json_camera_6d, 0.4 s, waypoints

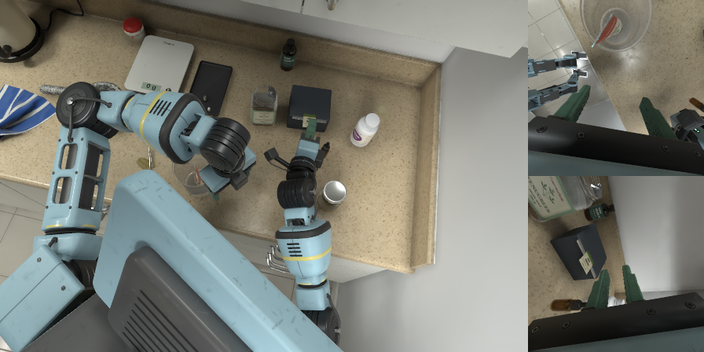R 124 -128 925, 23 -81 54, 10 -53 -84, 22. L -77 17 813, -5 35 93, 75 -60 27, 80. Base. Camera 962, 5 -36 -93
{"right": {"position": [0.124, -0.128, 0.925], "rotation": [-0.968, -0.248, 0.046, 0.097, -0.532, -0.842], "gripper": 0.022}, "left": {"position": [-0.077, 0.017, 0.813], "rotation": [-0.658, -0.715, 0.236, 0.752, -0.603, 0.266], "gripper": 0.080}, "base": [0.000, 0.000, 0.000]}

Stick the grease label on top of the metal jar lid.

{"right": {"position": [0.122, -0.122, 0.947], "rotation": [-0.965, -0.256, 0.049, 0.098, -0.531, -0.842], "gripper": 0.022}, "left": {"position": [-0.077, 0.017, 0.813], "rotation": [-0.658, -0.716, 0.236, 0.752, -0.603, 0.266], "gripper": 0.080}, "base": [0.000, 0.000, 0.000]}
